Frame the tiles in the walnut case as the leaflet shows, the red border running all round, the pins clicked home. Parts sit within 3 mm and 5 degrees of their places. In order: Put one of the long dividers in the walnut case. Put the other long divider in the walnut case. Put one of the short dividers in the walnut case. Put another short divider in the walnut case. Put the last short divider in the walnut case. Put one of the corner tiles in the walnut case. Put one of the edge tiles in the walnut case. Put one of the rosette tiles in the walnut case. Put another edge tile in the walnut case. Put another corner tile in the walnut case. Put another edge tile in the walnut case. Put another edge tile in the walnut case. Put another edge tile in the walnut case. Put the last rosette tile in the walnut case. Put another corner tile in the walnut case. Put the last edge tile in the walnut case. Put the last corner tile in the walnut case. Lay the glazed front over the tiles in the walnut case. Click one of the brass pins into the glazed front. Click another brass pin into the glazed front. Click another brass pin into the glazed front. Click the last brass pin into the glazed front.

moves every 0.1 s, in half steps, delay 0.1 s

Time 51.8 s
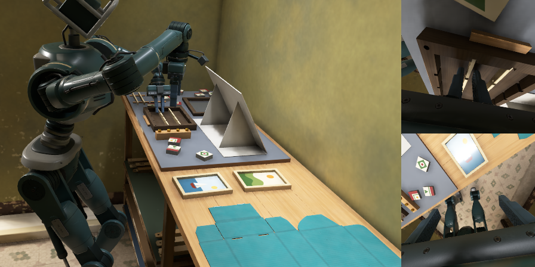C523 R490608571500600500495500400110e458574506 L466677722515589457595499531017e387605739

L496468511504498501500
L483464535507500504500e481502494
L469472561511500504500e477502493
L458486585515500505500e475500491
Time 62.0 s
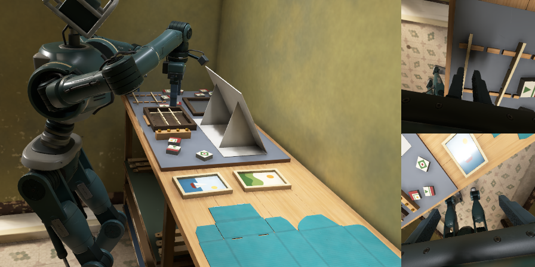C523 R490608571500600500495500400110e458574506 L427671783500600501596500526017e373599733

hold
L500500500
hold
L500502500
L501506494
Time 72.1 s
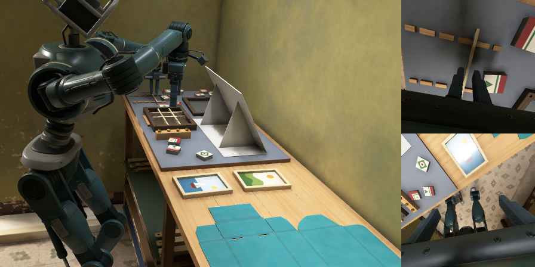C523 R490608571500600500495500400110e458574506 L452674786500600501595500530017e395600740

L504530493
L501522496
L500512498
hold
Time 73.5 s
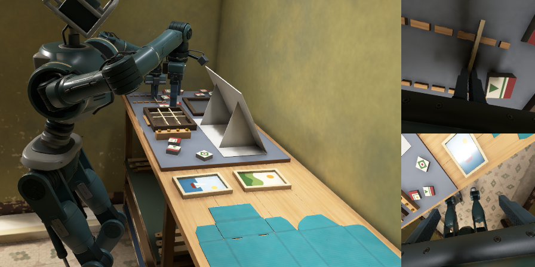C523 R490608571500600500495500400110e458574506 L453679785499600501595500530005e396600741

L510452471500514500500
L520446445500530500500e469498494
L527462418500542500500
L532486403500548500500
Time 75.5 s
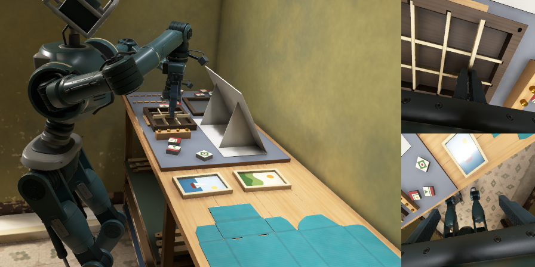C523 R490608571500600500495500400110e458574506 L482671695500600500531500405005e422606740

hold
hold
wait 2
L500500502
hold
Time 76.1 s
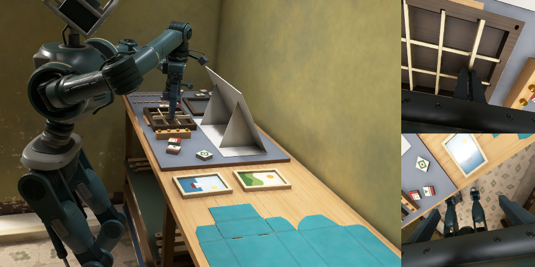C523 R490608571500600500495500400110e458574506 L482671694500600500530500405005e423607740

L500500502
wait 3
L502500502
L501502504502500498500
L502506502
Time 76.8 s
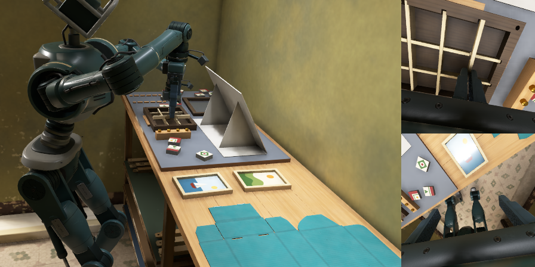C523 R490608571500600500495500400110e458574506 L482671695500600500531500405005e422607740

L500510500
L500512500
L500512500
L500512500
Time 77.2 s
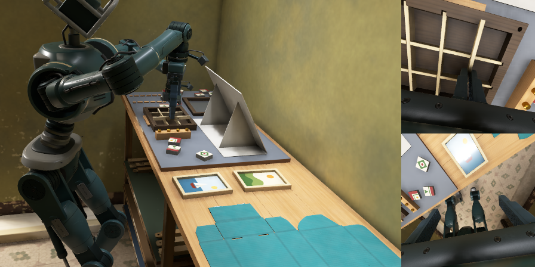C523 R490608571500600500495500400110e458574506 L482673695501600501531500405005e423607740

L500512500
L500510502
L500510502
L500512500
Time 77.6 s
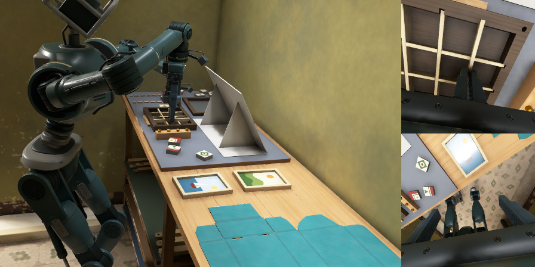C523 R490608571500600500495500400110e458574506 L482675695501600500530500405005e423607740

L500512500
L500512500
L500506500
hold
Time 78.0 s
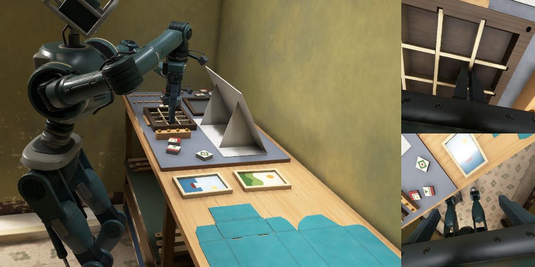C523 R490608571500600500495500400110e458574506 L482678695501600501531500405005e423608740

hold
L500504500500500500540
L500504500500500500540
L500502500500500500540
L500498500500500500537
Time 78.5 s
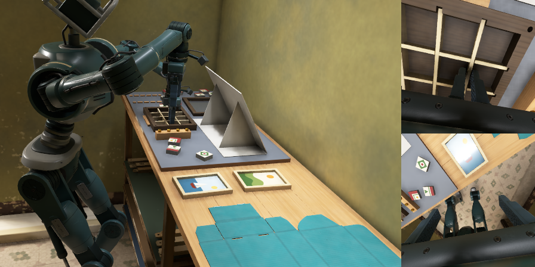C523 R490608571500600500495500400110e458574506 L482678695500600500531500405020e423608739

hold
L500500500
hold
hold
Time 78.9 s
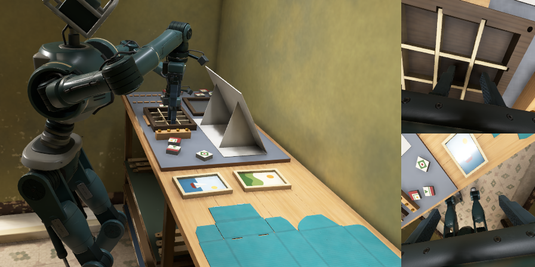C523 R490608571500600500495500400110e458574506 L482678695500600500531500405052e423608739

L500494500
L500482500
L500466490500502498500
L504450472500506500500
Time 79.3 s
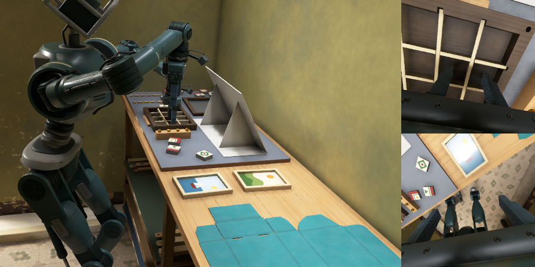C523 R490608571500600500495500400110e458574506 L482676695500600500531500405053e423608740

L507454446500514500500
L511474417500520500500e567504481
L515490397500524500500
L516496391500526500500
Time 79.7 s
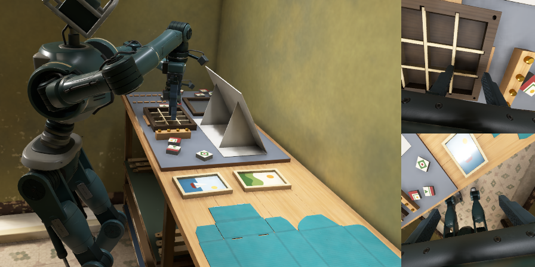C523 R490608571500600500495500400110e458574506 L484668681501600500519500402053e436608735

L516500393498526500500
L514500393498526502500
L513502397500524502500
L513504407500522500500
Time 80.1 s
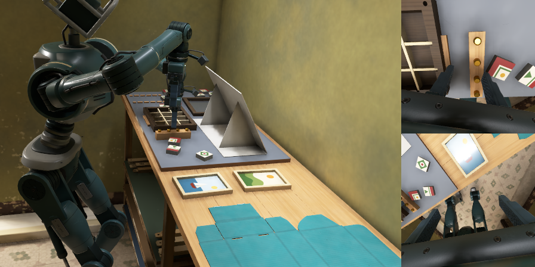C523 R490608571500600500495500400110e458574506 L487667660501600500502500400053e451612727

L510510431498516500500e550506453
L506514460498510500500
L503512484
L501508496
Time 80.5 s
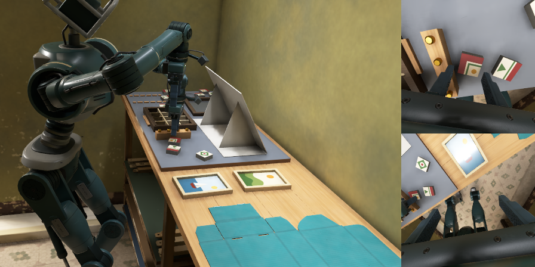C523 R490608571500600500495500400110e458574506 L489669645500600500490500401053e463614716

L500502500
hold
hold
L500514500
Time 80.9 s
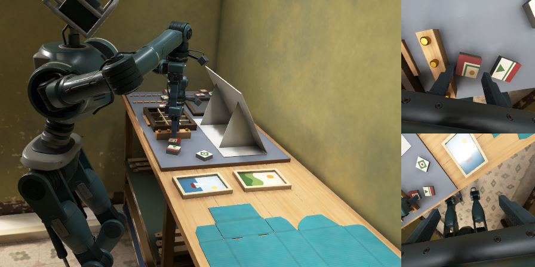C523 R490608571500600500495500400110e458574506 L489670644500600499489499401053e464614716

L500530500
L500536500
L500534500
L500520500
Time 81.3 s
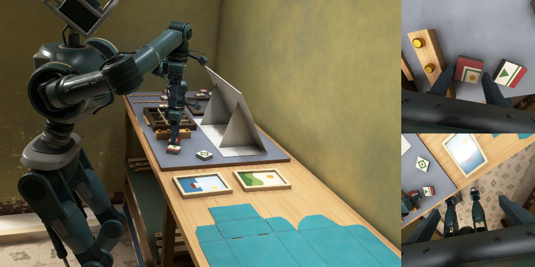C523 R490608571500600500495500400110e458574506 L489676644500600499489499401053e463616715

L500508500500502500500
L500500500
hold
hold
hold
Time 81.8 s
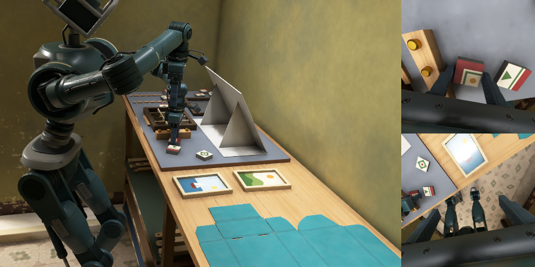C523 R490608571500600500495500400110e458574506 L489678644500600499489499401053e463618715

L500500500500500500460
L500500500500500500460
L500500500500500500460
L500500500500500500490
L500500500500500500490
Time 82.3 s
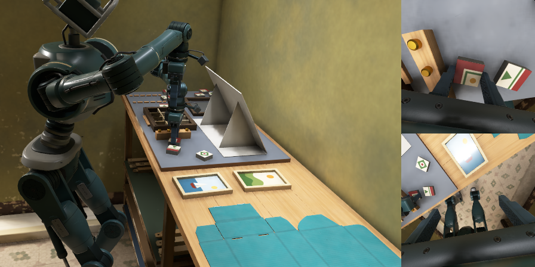C523 R490608571500600500495500400110e458574506 L489678644500600499489499401047e463617715

L500500500500500500490
L500494500
L500484500
L500464500
L500442500
L493436515500488500500
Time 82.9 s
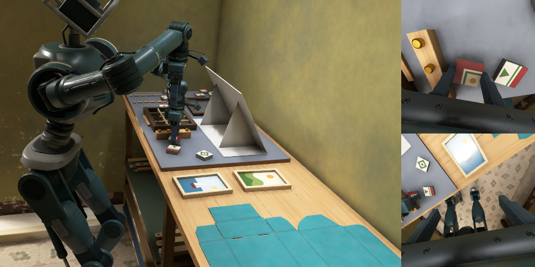C523 R490608571500600500495500400110e458574506 L489672644500600499489499401047e464615716

L484444540500470500500
L474464568500452500500
L465486589502438500500
L461498600502430500500
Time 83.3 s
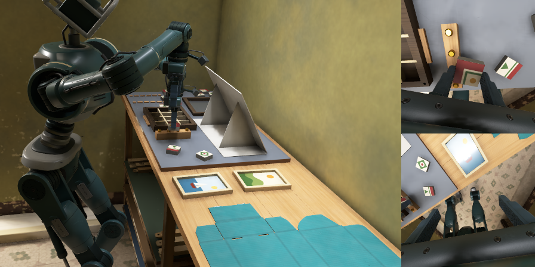C523 R490608571500600500495501400110e458574506 L485662655501600499515499401047e452610726

L460500604500426500500
L461500602500426500500
L461498602502426500500
L459500600500426502500
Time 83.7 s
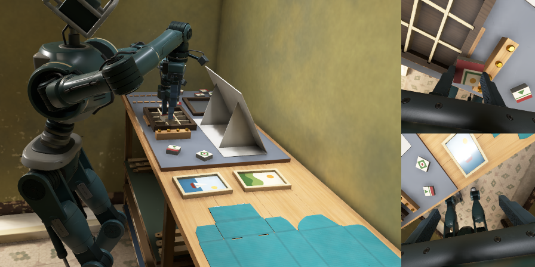C523 R490608571500600501495501400110e458574506 L477662677501600500565499424047e427607739

L459502598500428502500
L461502598500428500500
L461500602500426500500e389480502
L461498602500426500500
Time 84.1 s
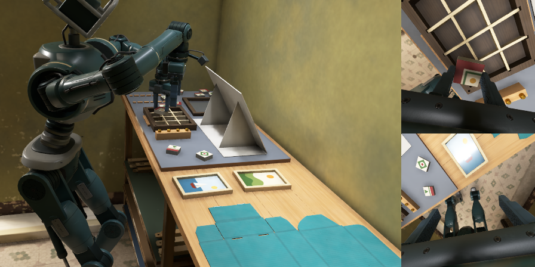C523 R490608571500600501495501400110e458574506 L468663699501600500595499470047e402601741

L461498602502426500500
L463508592502436502500
L471524570500450500500
L482532545500468500500
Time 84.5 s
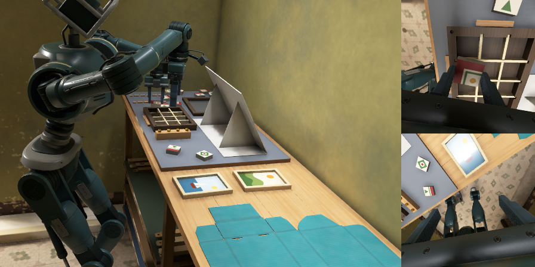C523 R490608571500600500495501400110e458574506 L460664720500600500598500520047e387598738

L494530521502486500500
L499520506502496500500
L500510500
hold
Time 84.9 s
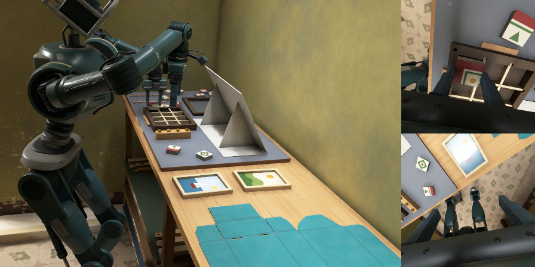C523 R490608571500600500495500400110e458574506 L458669724500600501595499531047e386597738

hold
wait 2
L500498498
hold
L502498498
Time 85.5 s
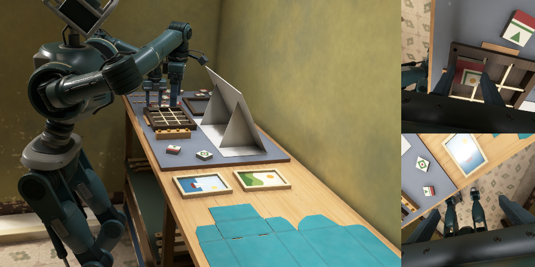C523 R490608571500600500495500400110e458574506 L458669724500600501595499530047e386597738

hold
L500500500
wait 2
L500502500
L500504500
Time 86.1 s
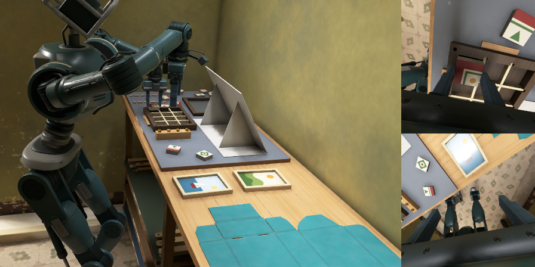C523 R490608571500600500495500400110e458574506 L458670724500600501595499530047e387597738

L500506500
L500508500e502508500
L500512500
L500512500
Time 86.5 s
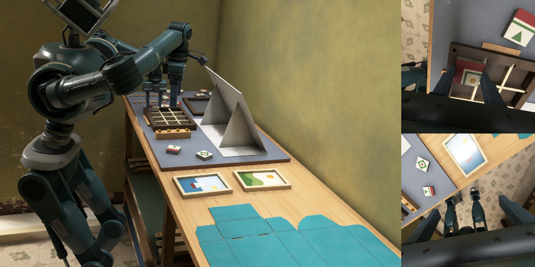C523 R490608571500600500495500400110e458574506 L458671724500600501595499530047e387598738

L500510500
L500510500
L500508500
L500504500
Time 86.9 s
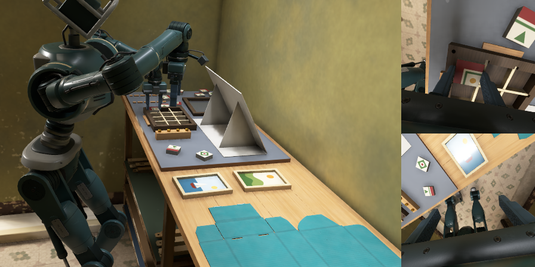C523 R490608571500600500495500400110e458574506 L458674724500600501595499530047e387598739

hold
hold
L500500500500500500512
hold
hold
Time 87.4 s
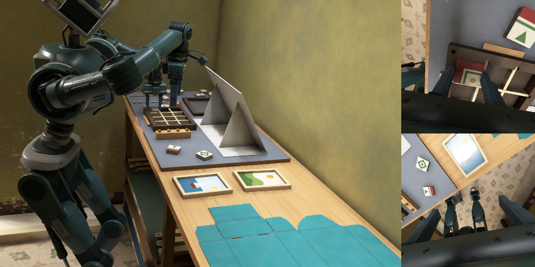C523 R490608571500600500495500400110e458574506 L458674724500600501595499530057e388598739

hold
L500498502
L500490508
L498484522500504500500
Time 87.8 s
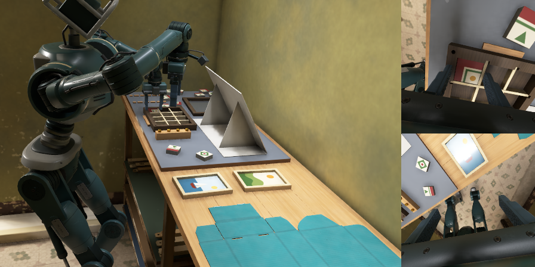C523 R490608571500600500495500400110e458574506 L458674724500600501595499530059e387598739

L493486552500510500500
L488492579500516500500
L487494593500518500500e485498495
L487496591500516500500e488506498
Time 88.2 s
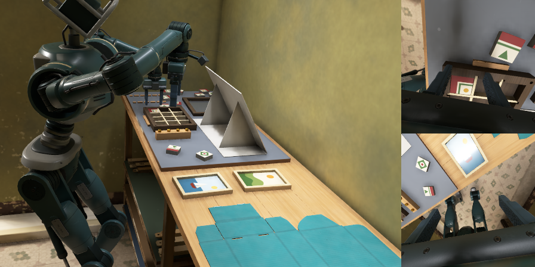C523 R490608571500600500495500400110e458574506 L456671740500600501598500520059e383597737

L489498571500512500500
L493500543502508500500
L498500520502504500500
hold
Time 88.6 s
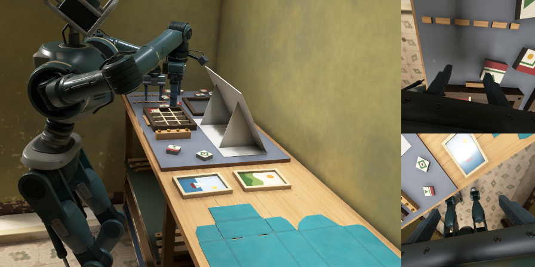C523 R490608571500600500495500400110e459573506 L455670751500600501599500514059e383597737

hold
hold
L512500500
L528500504
L548500506
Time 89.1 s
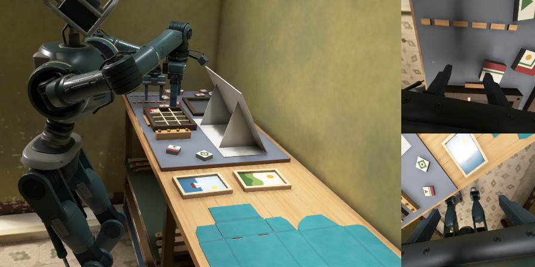C523 R490608571500600500495500400110e458573506 L457670751500600501599500514059e386598738

L560500504
L555500503
L536500503
L518500502
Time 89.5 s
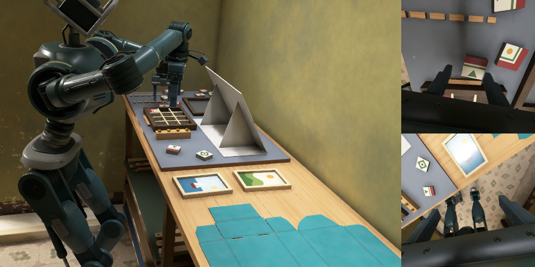C523 R490608571500600500495500400110e459573506 L468671752500600501599500514059e396600740

hold
hold
hold
L500514500
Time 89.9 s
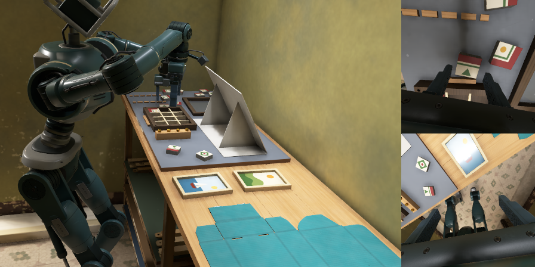C523 R490608571500600500495500400110e459573506 L469671752500600501599500514059e396600741

L500528500
L500534500
L498532500
L500518500
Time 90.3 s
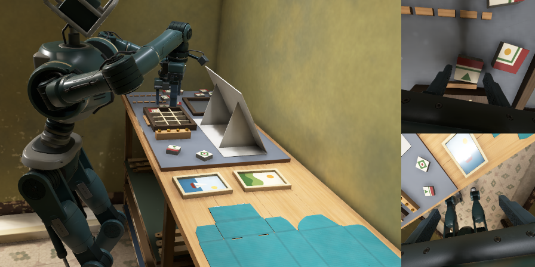C523 R490608571500600500495500400110e459573506 L469677752500600501599500514059e398600741

L500506500
hold
hold
L500500502500498500460
L500500502500498500460
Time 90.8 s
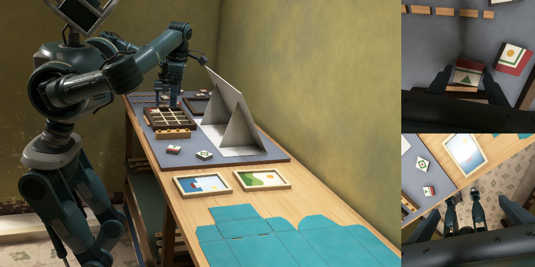C523 R490608571500600500495500400110e459573506 L469678752500600501599500514059e398600741

L500500500500500500460
L500500498500500500460
L500498500500500500490
L500488500500500500490
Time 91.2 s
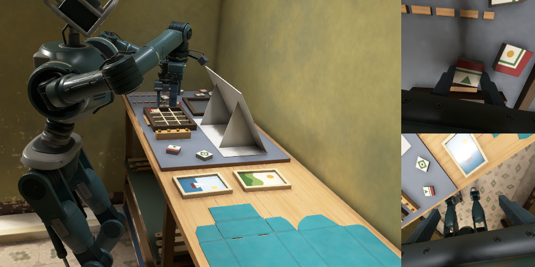C523 R490608571500600500495500400110e459573506 L469678752500600501599500515047e398600741

L500476500500500500490
L502456492e486506499
L502442480500496500500
L507456444500488500500
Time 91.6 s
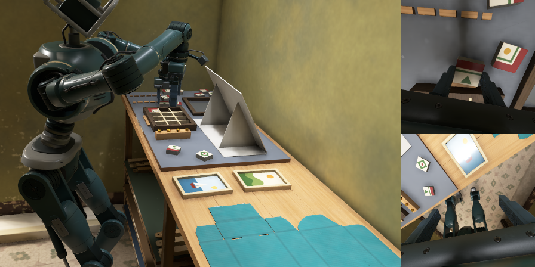C523 R490608571500600500495500400110e459573506 L469671751500600501599499515047e396600741

L510478412500482500500
L511496408500482500500
L510506422498484500500
L507512448498490500500
